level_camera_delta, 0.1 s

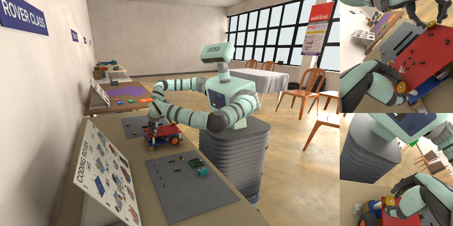R 18 454 1037, 1 100 0, 94 -1 -35, 26, tips 12 20 104, 20 59 105, 5 59 105. L -99 454 894, 0 100 -1, 46 -1 -89, 30, tips 12 -17 105, 20 -60 106, 5 -59 105. Base. Camera 560, 0 35 94, 100 1 0

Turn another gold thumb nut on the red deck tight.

R500500501500500500499t500500500i500500500m500500500 L500500501501455500498t500498500i500501500m500500500 B500500500
